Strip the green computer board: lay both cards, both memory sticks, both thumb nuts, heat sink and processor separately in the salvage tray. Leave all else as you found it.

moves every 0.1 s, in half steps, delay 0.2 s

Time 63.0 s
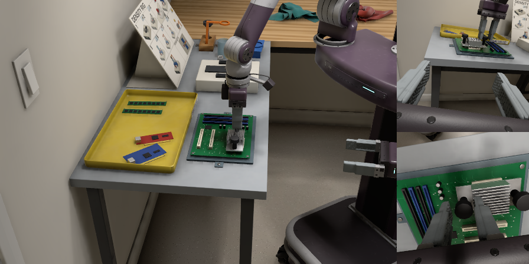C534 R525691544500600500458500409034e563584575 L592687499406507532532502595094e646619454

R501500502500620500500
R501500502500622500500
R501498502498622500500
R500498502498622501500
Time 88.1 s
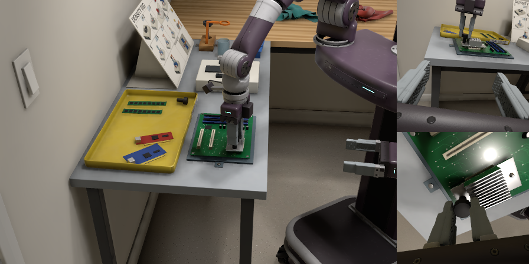C534 R522691523500600500522500598024e561592564 L592687499406507532532502595094e646619454

R501492504500386502500
R501492504500428502500
hold
R501492502500496500500
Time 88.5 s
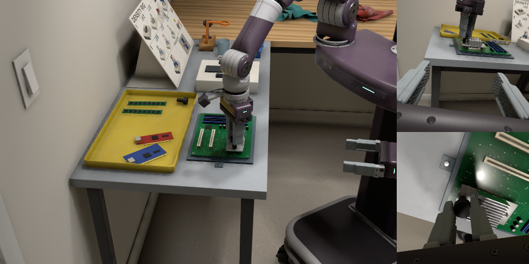C534 R522691523500600500449500586024e562592564 L592687499406507532532501595094e646619454

hold
hold
R501494502500550500510
R501496502498600500500
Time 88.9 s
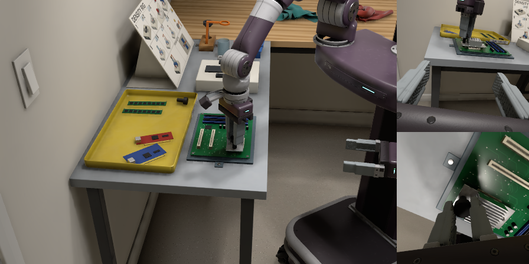C534 R522691523500600500447500585024e562592564 L592687499406507532532502595094e646619454

R501498504498622500500
R499500504500622498500
R500498502500620498500
R500498502500622500500
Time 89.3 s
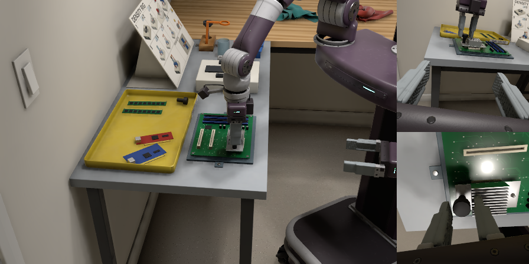C534 R522691523500600500534500594034e561592564 L592687499406507532532502595094e646619454

R501498502500622500500
R501498502500622500500
R501500502500622500500
R501500502498622500500
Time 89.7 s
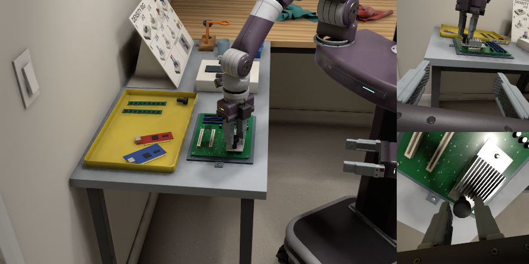C534 R522691523500600500594500533034e562592564 L592687499406507532532502595094e646619454

R501498502498624500500
R500498502499622498500
R501498502500620498500
R501498502500622500500
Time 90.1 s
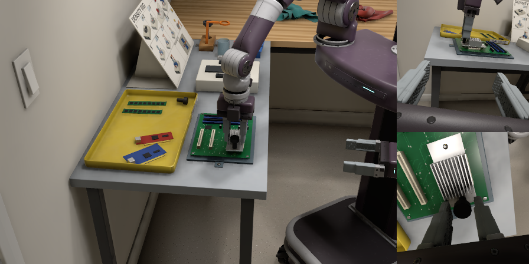C534 R522691523500600500585500448034e561592564 L592687499406507532532502595094e646619454

R500498502498622500500
R500498502498622500500
R501500502498622500500
R501498502500620500500
